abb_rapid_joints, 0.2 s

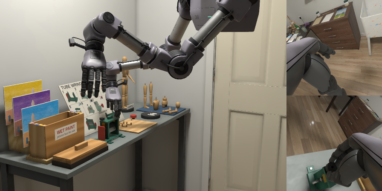R joints 4 35 75 71 -87 -99, 359 -427 125, -1 -1 -100, 5 100 -1, 18, tips 14 29 124, 22 62 126, 5 61 125, -11 40 59, -27 38 55. L joints 34 -12 91 131 108 -113, 597 198 373, 12 -2 -99, -13 -99 0, 96, tips 15 12 123, 26 -105 124, 5 -106 125, -16 -106 122, -40 -102 103. Torso joints 686. Base. Camera 760 1426 601, -28 -94 -20, -96 28 0
T_ROB_R: MoveAbsJ [3.5,34.8,75.2,71.5,-86.8,-99.4], vmax, fine, tool0;
T_ROB_R: g_MoveTo 17.7;
T_ROB_R: Set_thumb [13.9,28.9,124.0];
T_ROB_R: Set_index [21.8,62.5,125.7];
T_ROB_R: Set_middle [5.0,60.7,124.6];
T_ROB_R: Set_ring [-11.5,40.4,59.2];
T_ROB_R: Set_little [-27.2,37.9,54.8];
T_ROB_L: MoveAbsJ [34.0,-11.5,90.7,130.7,108.0,-112.8], vmax, fine, tool0;
T_ROB_L: g_MoveTo 96.0;
T_ROB_L: Set_thumb [15.0,12.0,123.1];
T_ROB_L: Set_index [25.9,-105.4,124.4];
T_ROB_L: Set_middle [5.0,-106.2,125.3];
T_ROB_L: Set_ring [-16.1,-106.4,121.7];
T_ROB_L: Set_little [-39.7,-102.0,103.2];
Set_torso [686.2];
Set_base [0.0,0.0,0.0];

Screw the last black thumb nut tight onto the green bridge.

T_ROB_R: MoveAbsJ [-9.9,39.6,87.2,75.2,-60.9,-70.0], vmax, fine, tool0;
T_ROB_R: g_MoveTo 2.9;
T_ROB_R: Set_thumb [17.1,47.8,119.1];
T_ROB_R: Set_index [20.8,50.3,121.8];
T_ROB_R: Set_middle [5.0,52.3,121.5];
T_ROB_R: Set_ring [-11.4,41.1,57.2];
T_ROB_R: Set_little [-27.2,38.9,52.8];
T_ROB_L: MoveAbsJ [34.0,-11.6,90.7,130.6,108.0,-112.8], vmax, fine, tool0;
T_ROB_L: Set_thumb [15.0,11.9,123.1];
Set_base [0.0,-0.1,0.0];
